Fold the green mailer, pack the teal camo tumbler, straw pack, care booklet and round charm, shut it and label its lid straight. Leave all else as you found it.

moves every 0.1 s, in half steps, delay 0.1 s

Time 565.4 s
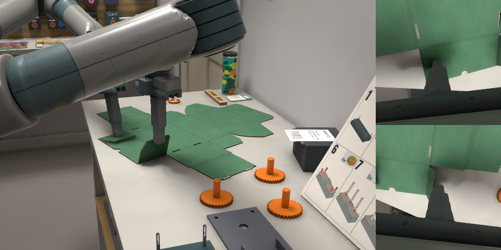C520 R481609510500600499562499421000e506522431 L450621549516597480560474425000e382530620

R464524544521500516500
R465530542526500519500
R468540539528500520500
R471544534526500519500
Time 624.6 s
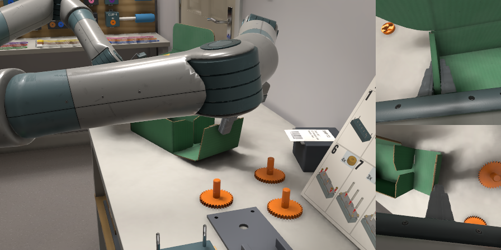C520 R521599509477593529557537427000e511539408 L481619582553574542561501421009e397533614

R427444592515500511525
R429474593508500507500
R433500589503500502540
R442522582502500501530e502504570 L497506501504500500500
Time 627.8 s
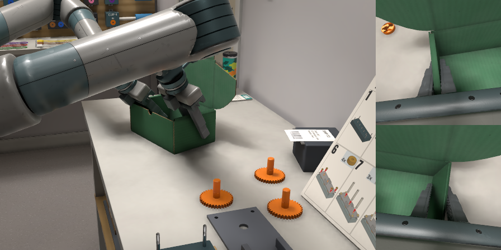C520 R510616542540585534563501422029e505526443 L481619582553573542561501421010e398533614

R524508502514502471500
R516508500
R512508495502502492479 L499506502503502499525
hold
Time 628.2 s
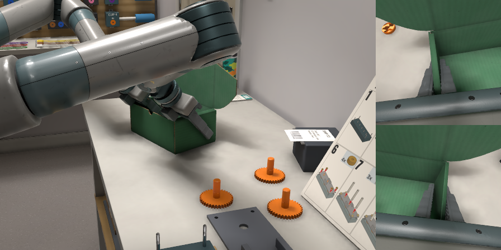C520 R513617543554574541562498422021e506530444 L481619582553573543561502421010e398533614

hold
hold
R503510499
R504522500499504493500 L500504500
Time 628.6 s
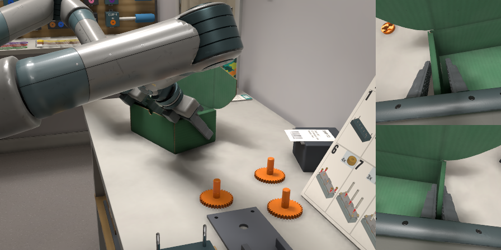C520 R514617542553573542563499422009e507530443 L480619582553574542561502421035e398533614

R506532501501504489500e501524523 L500484500499500502500
R507538504502504488500e501532526 L499448497492498509500
R508544502502504488500 L494412494486496517500
R506546501 L483392486478496527500
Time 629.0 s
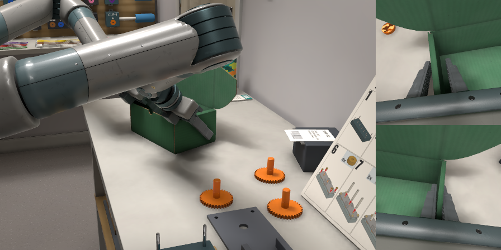C520 R514617542556570544562500422009e507532443 L480617582551575542561502421035e397531614

R506548501499502493500 L472388477471498534516e456412489
L466388471468500537500e460420486
R509548500494502487500 L469406473472500533500e471438486
R514544496487504479500 L480438482481500521500
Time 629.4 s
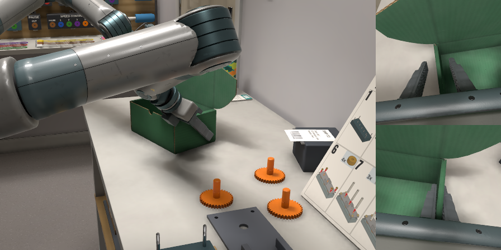C520 R514618543556571544562500422010e507532444 L476600579537587531562502421051e390517612

R518540492480504470510
R521542487474506465500
R521540487474508465517
R520538493486508469500
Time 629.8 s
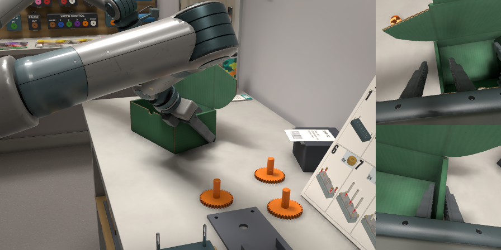C520 R515619541558572539563490423021e505530448 L474592577529593524562501421051e388513611

hold
R516536500
hold
hold
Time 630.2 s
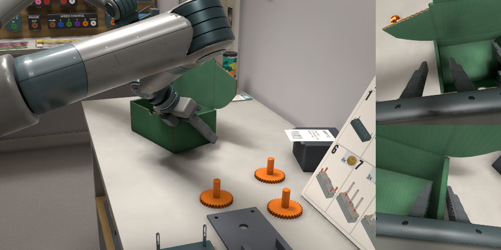C520 R515619540561572534563483424034e504529450 L474592577529593524562501421051e388513611

hold
hold
L501502505
hold
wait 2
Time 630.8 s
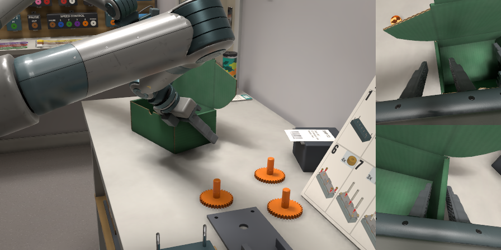C520 R515619540561572534563483424034e504529450 L474592577529593524562501421051e388513611

hold
R508498498495506485500
R501462494489508496500
R493432489485508505500
R477406484486508517516
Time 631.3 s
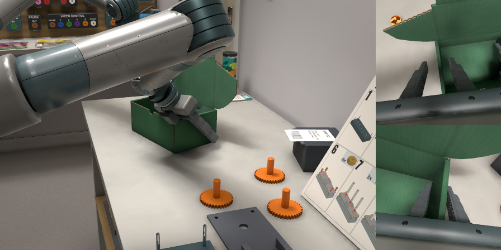C520 R516616540560575529561480424034e503525451 L474593578528593524562501421051e388513611

R462396478486508529500
R460400477486508536500
R461404480484508539500
R464410482485506538500
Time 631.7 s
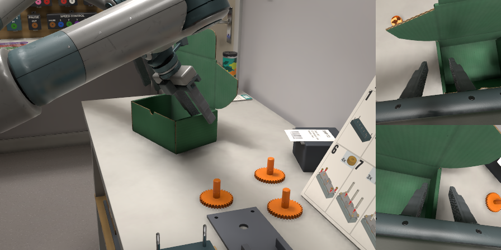C520 R511602537549584521561483423050e500516447 L474592578529593524562501421051e387513611

R470434488490504529500
hold
hold
hold
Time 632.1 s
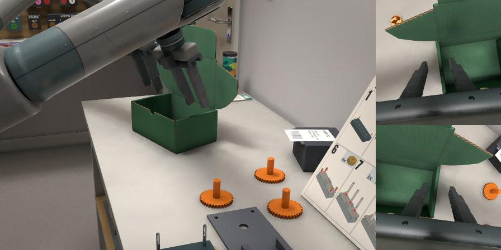C520 R507592535536592515562489422050e499510444 L474592578529593524562501421051e388513611

hold
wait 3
R500500496
hold
hold
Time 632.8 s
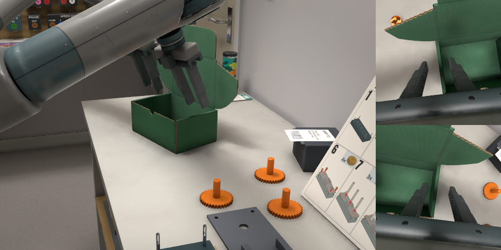C520 R507592535536592515561489422050e499510444 L474592578529593524562501421051e388513611

hold
hold
R489492455496504507500e503492470 L465500529504502493500
R479486412495506513500e508488433 L434500559508504486500
R472478376494510519500e513486397 L405500586511506481500
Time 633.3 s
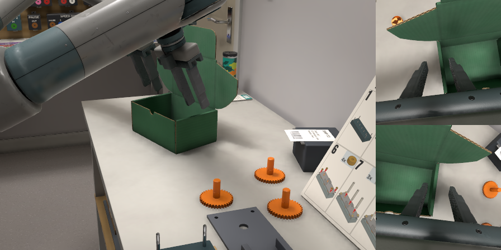C520 R506592532535593514561489422050e499510443 L472592580530592525561501421051e387513612

R466478366494510522500e512492385 L395498592512508479500
R468478362493510524500 L395498592512508479500
R469480360492510523500 L399500592512508479534
R469478360492510523500 L417500593512506479500
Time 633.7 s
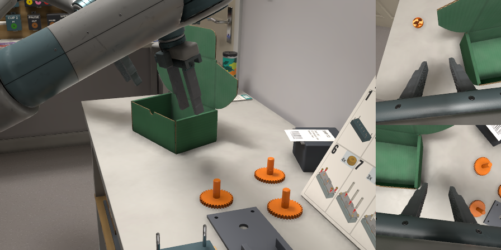C520 R501588508523597509557494418050e501508420 L454592597544585529557498418064e354522624

R469478360492510523500 L442498594514506480500e361574522
R469478360491510525500e490512379 L484498592514506480500e406558511
R469478360491510525500e485514381 L527496589515506478500e450540506
R469478360491510525500e480518381 L569494590515506478500e497526505
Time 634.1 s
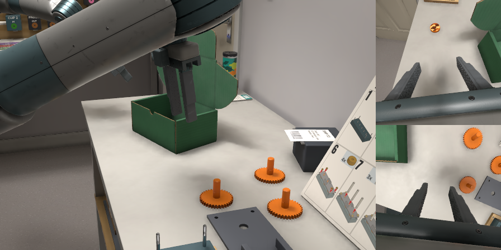C520 R497585489512599505554497416050e500509404 L447592610553578532554498416085e337531626

R470480368492510523500e477522386 L596494589513506477500e528514507
R477486404495506518500 L610492590513506477500e547512506
R485492445 L617492590513506477500e559510506
R493496480 L618492588513508477500e564510504
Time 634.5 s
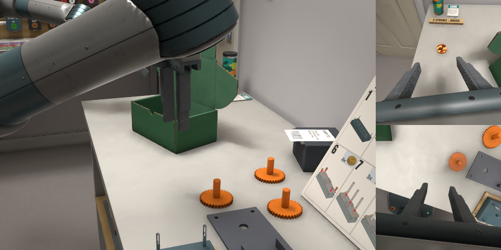C520 R493582470501600501550500413050e497512385 L462592625563569535551497414085e338535627

L620492589513508477500e570512503
L621490583513508477500e575512501
L624488577513506477500e585518500
L628484566514506476500e594516496
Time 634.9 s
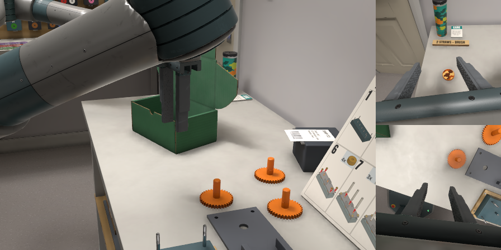C520 R492582469500600500550500413050e497512383 L481591640572559537547498412085e348536628

L633484557514506476500e601522493
L638480549514508476500
L641480543513508477500
L642478542513508477500
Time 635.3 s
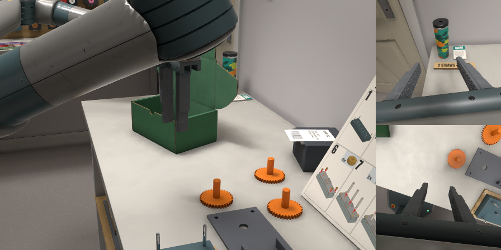C520 R492582468500600500550500413050e496512383 L503589650580546538543499410085e363539627

L635480538513506477500
L596484525
L554492510
hold
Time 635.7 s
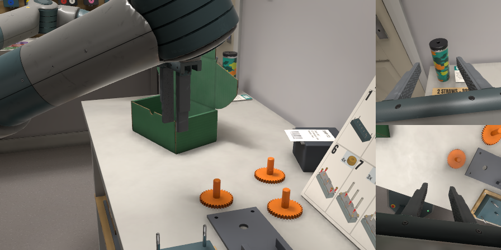C520 R493582468500600500550500413050e496512383 L523587656586536537540500408085e380545624

hold
hold
L501498498
L516504504e524500491
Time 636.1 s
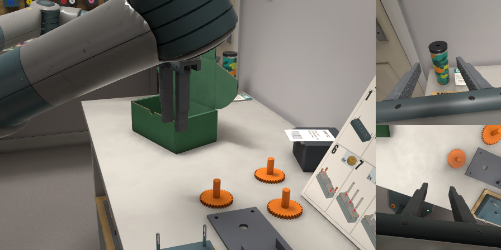C520 R492582468500600500550500413050e496512383 L524586656586535537540500408085e382547624

L541512512e556504479
L568522522e587510464
L583530529e604514451
L580530529e607516446
